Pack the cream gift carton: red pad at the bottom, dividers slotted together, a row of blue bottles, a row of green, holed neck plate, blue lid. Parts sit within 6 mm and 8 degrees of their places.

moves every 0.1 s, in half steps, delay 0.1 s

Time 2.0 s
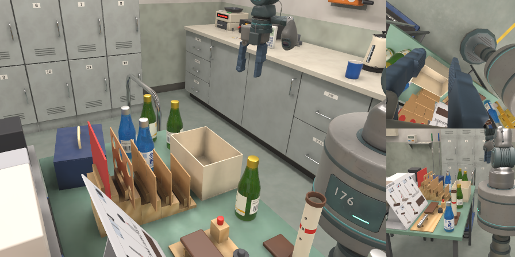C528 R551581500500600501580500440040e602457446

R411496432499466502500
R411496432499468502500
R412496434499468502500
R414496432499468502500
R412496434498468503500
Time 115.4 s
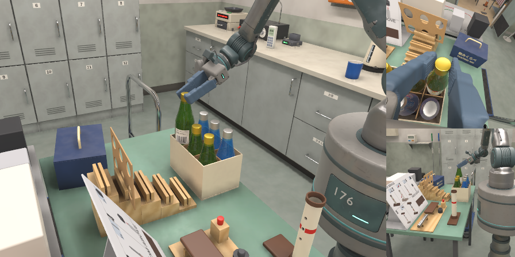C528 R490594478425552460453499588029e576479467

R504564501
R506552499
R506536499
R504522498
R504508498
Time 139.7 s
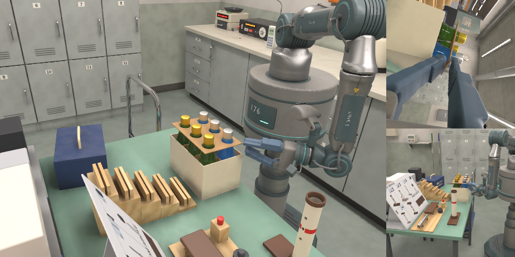C528 R540617450404498528502400500011e601525449

R499478514478520486540
R497474515473522486537
R494472515472524487500
R492472514472524487500
R492472511472524487500
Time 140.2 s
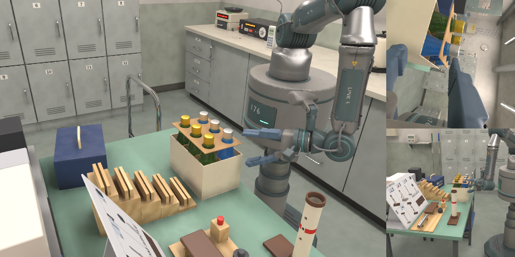C528 R539611453411516543493403521077e597510455

R492474511472524487500
R492476511472524487500
R490478510472524487500
R489478509473524490500
R487480511473524490500
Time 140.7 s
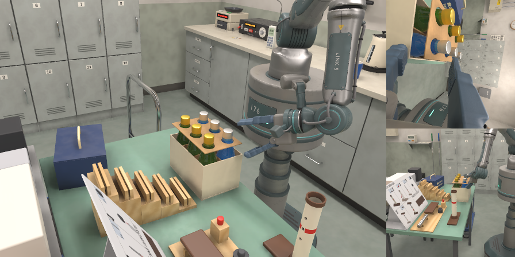C528 R537605455425539554489413548077e589495463

R487482511473526490500
R487482511473526490500
R487484508473526490500
R487486508473526493500
R486488509473526493500
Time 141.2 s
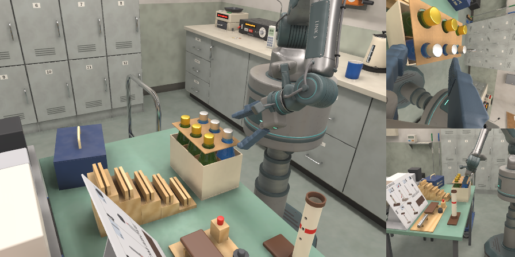C528 R533600457443560557495429570077e581484473

R486490509473526493500
R484490508473526493500
R484492508476526492500
R483492510476528492500
R481494509475528494500
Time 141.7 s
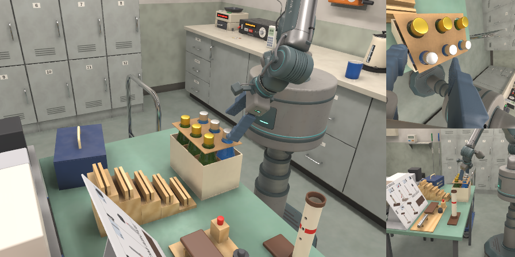C528 R529598459461576552510448585077e574476483

R482496507474528496500
R484498508475528494500
R484498508475530494500
R481498509476530495500
R481500509478530496500
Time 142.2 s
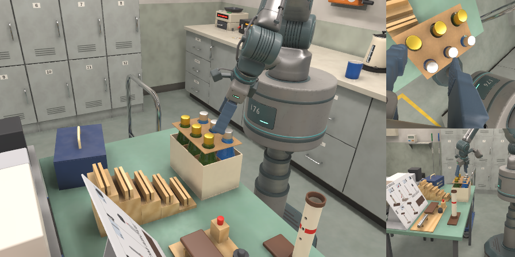C528 R524598460479589540532467589077e568471492

R482502507478530496500
R482504507478530496500
R481504506477530498500
R481504506477532498500
R482506507478532496500
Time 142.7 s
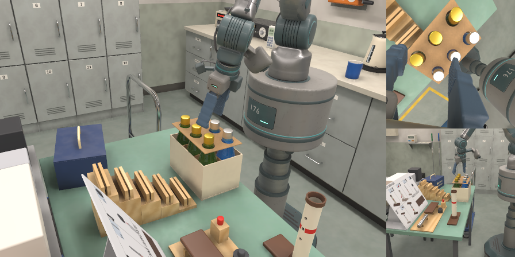C528 R518599461491596525556484581077e562469499

R482508507480532497500
R481510506480532497500
R481510506481532499500
R480510507481532499500
R481514509483530500500
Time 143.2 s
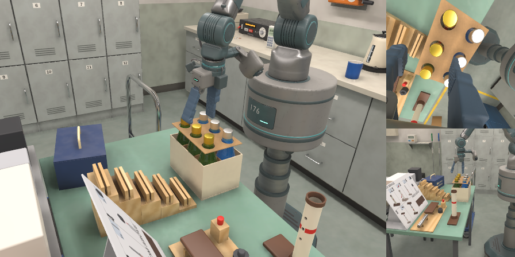C528 R513602462499600508578496563077e557468505

R488534506487522501500
R496556502494510501500
R499556502
R502542501500500500500
R503528502
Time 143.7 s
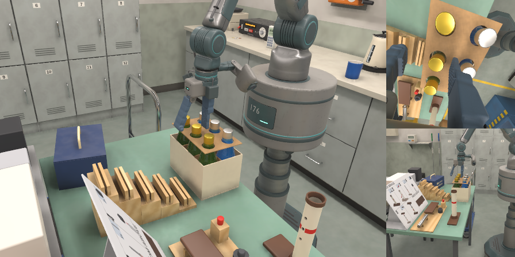C528 R510613463500600500587501549077e551472503

R503518502
R500508503
hold
hold
hold
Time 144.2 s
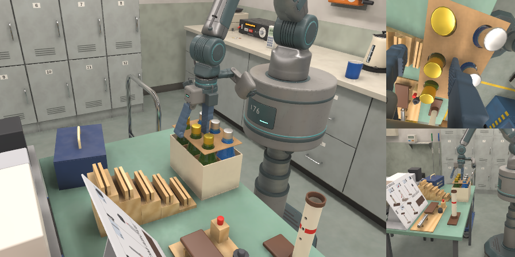C528 R510617463500600499587501549077e549474502

R500480503
R502456501500502500500
R502434501497506500500
R503430502494512501500
R503452502493522500500
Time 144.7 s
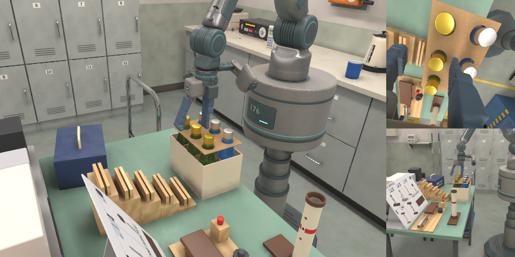C528 R510609463500600499588501547077e553470505

R504478501491530499500
R504490498488534499500
R506490499486536499500
R508490503487536498500
R509490504488536499500
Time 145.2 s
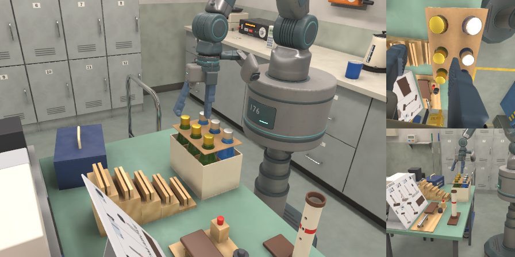C528 R511602463499599489598504522077e557465511

R510492503488536499500
R510490500488534499500
R510492500490534497500
R512492501490536497500
R512492501490536497500
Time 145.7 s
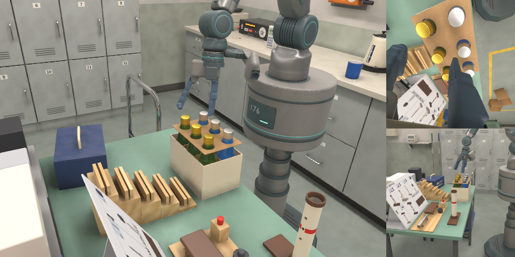C528 R513600463495598480599502488077e560462515

R512490501488536499500
R513490499490536500500
R516490499490534500500
R517488497489534505500
R518486496488534506500
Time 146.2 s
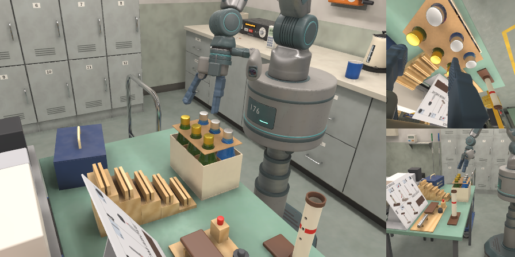C528 R516599463488596473589498455077e564460518

R519486491487534508500
R514488488486534509500
R512488484484532508500
R511488478482532507500
R509488477481532506500
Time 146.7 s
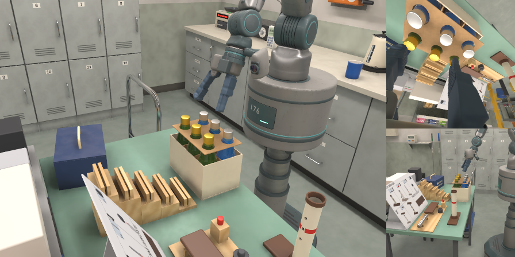C528 R520596460472590467571496430077e571457519

R508488479479530505500
R508488479478530503500
R507488480478530503500
R505492484480530500500
R505494486480530497500
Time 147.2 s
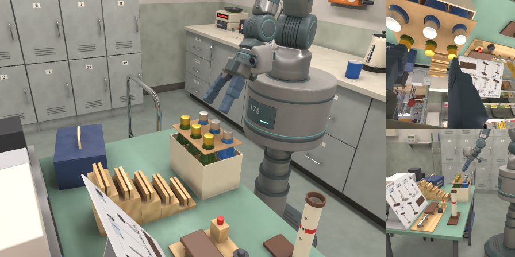C528 R522593454459582461548483414077e575457517

R505496489481532496500
R505496494481532496500
R506496495482532497500
R505496496482532497500
R507496498482532497500
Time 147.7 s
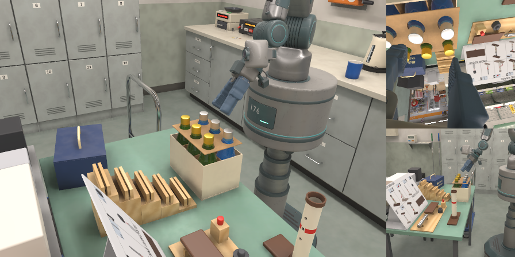C528 R523593451450577461520466408077e576458513

R507496498482532497500
R507496500482534497500
R509496501481534499500
R510498503483532500500
R511498505483532500500
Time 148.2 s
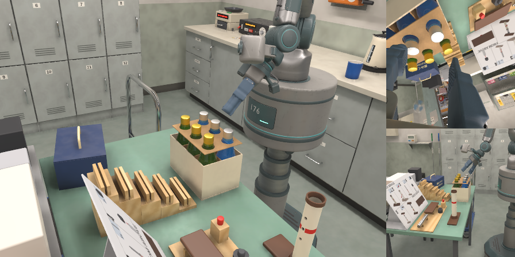C528 R525592450440572465490450414077e579459508

R511498505483532500500
R511500508483532500500
R513500509482532501500
R515500511482534501500
R516502512483534503500
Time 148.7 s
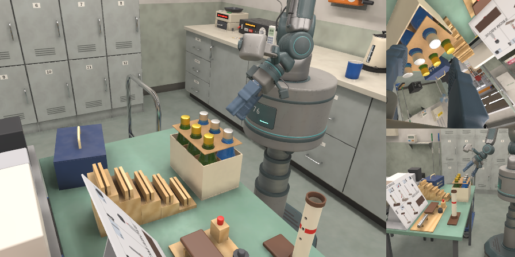C528 R528593451431567473466437430077e583461502

R516504512483534503500
R517504510484532505500
R517504510484532505500
R516506509484530505500
R516508509485528507500
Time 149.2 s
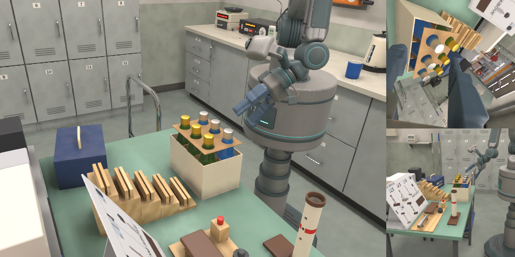C528 R533594453423562485450426455077e588465494

R512506507490522507500
R509502504494514505500
R505500504
hold
hold
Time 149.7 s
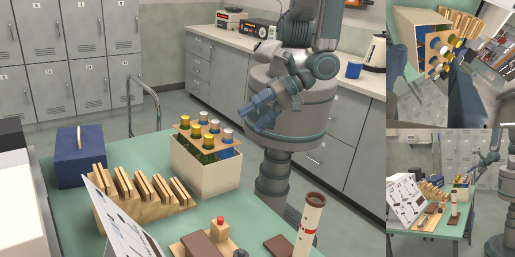C528 R535596454418557494447420471077e591469488

R479496505498504499460
R454496509498508499460
R431494514500510500460
R415492518500512500460
R403492518500512500500
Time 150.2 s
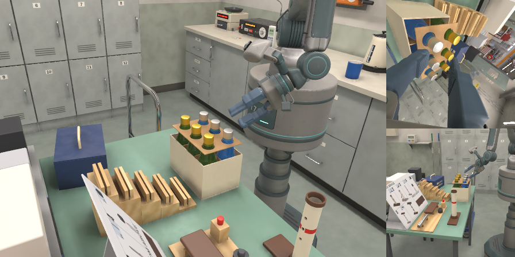C528 R527596455418557497445421473035e586469488

R399494520500512500500
R397498519500510500500
R397500519499508502500
R398506517499506502500
R398510517499506502500
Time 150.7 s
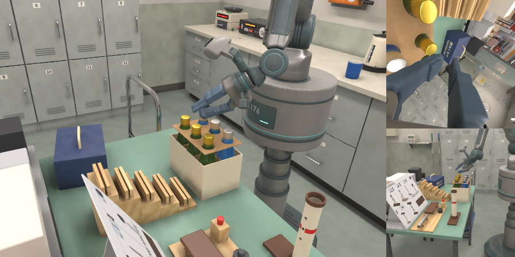C528 R499596459419558506442421479016e569471491

R400516519
R401518517502502501500
R401520517502502501500
R399522516
R399524516499500502500
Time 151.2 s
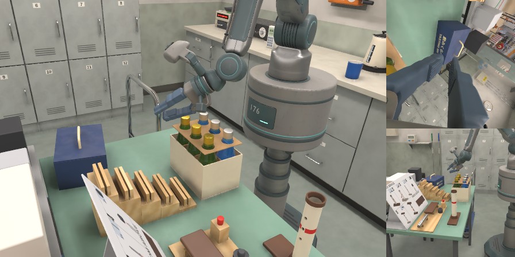C528 R471600464419558510442421481016e552479492

R402524515
R402524515
R401522514498500499500
R401522514
R402522515499500502500
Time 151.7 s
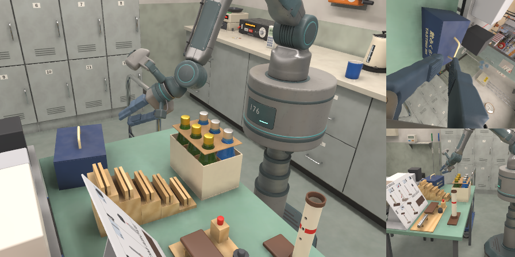C528 R444607467419558510441421482016e535490495

R409522513
R420518511
R440512508
R462508504
R483502500
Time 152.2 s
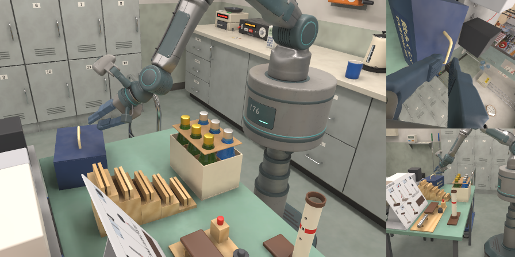C528 R421613471419558510441421482016e523501498

hold
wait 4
R503498500
hold
R503498500
hold
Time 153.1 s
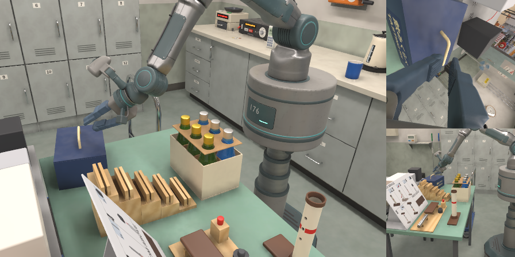C528 R418614471419557510442421482016e522503498

hold
R486510505500502500500
R469526512
R455538514502500501500
R453536513
R461532509
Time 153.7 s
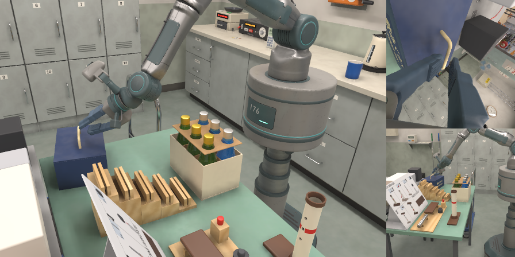C528 R412619472419557511442421482016e518509499

R472524507
R488512503
hold
hold
hold
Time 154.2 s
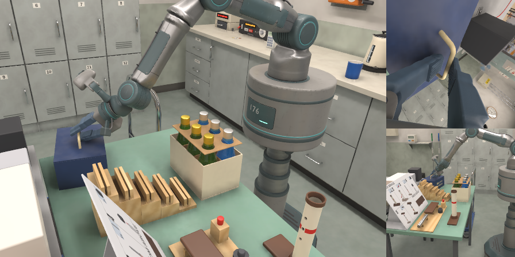C528 R405625474419557511442421482016e514517499

hold
R502498501500500500484
hold
hold
hold
hold
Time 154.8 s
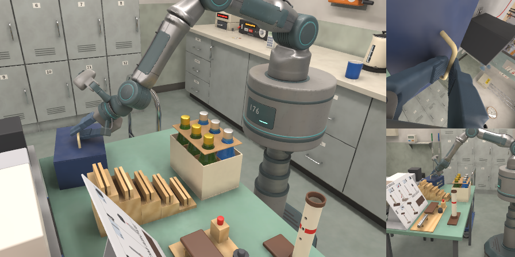C528 R405625474419557511442421482007e514517499

hold
R507474500500502500500
R513452499
R534432498
R558426495
R578424492
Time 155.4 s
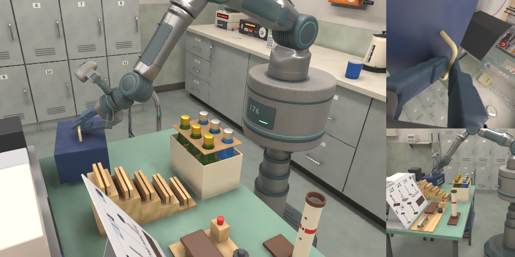C528 R408617473419557511442421482007e517509500

R585430492502500501500
R588432492
R589432493499498502500
R590432492
R588430492
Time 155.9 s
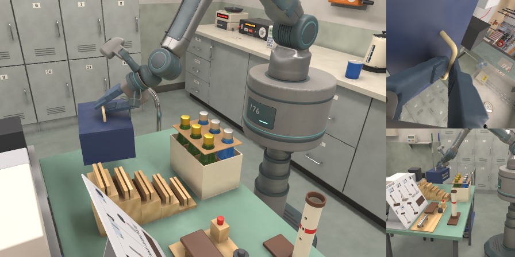C528 R430598471418556510443420482007e532488501

R585428492500500500500
R585428492500498500500
R588430492500496500500
R589434493
R595444492500496500500
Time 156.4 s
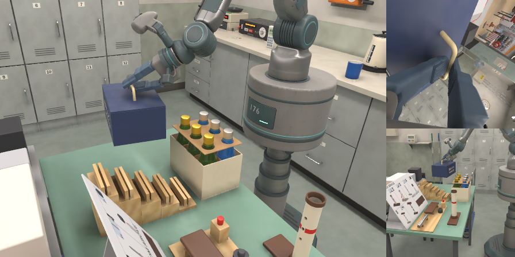C528 R453580469417556508444419481007e552470506

R599454490500496500500
R603466491500494500500
R608478492500492500500
R609492493500490500500
R608502492500490500500
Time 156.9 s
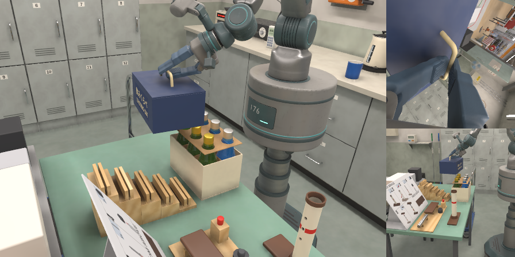C528 R480569466417555503445419478007e570460512

R600508491500490500500
R590512492500488500500
R570512496500490500500
R547508497498494499500
R523504499
